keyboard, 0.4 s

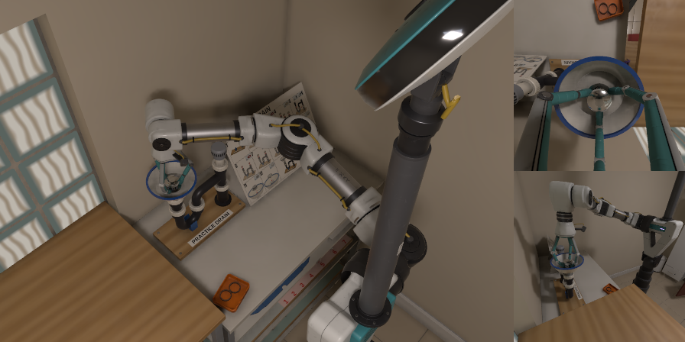R -260 1221 957, -2 100 1, -96 -1 -29, 34, tips 0 -23 198, 23 14 200, -19 11 198. Base. Camera 1522, 0 77 64, 100 0 0

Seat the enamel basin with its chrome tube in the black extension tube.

> d1 f6 s1 x15 thumb -1 1 0 index 1 4 2 middle 2 -2 -1
